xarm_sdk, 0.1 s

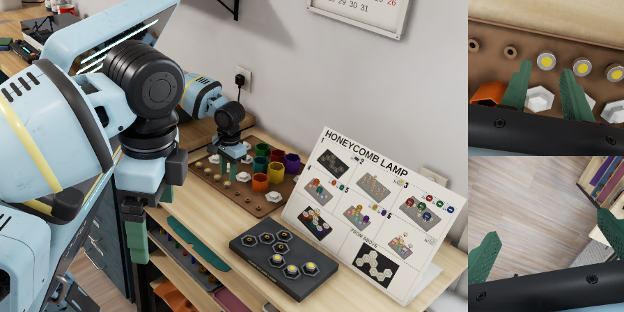R 349 -254 500, 0 0 -100, 0 100 0, 110. L 348 479 58, 1 0 -100, -76 65 -1, 33. Base. Camera 509 -712 927, -10 83 -55, 99 15 4
right.set_servo_cartesian([349.4, -254.3, 499.7, 179.9, 0.1, 180.0])
right.set_gripper_position(850)
left.set_servo_cartesian([347.5, 479.2, 58.1, -179.5, 0.1, -130.5])
left.set_gripper_position(256)
base.move(0.0, 0.0, 0.0)

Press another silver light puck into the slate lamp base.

right.set_servo_cartesian([349.5, -254.2, 499.6, 179.9, 0.0, 180.0])
left.set_servo_cartesian([346.7, 478.1, 46.6, -179.6, 0.1, -130.4])
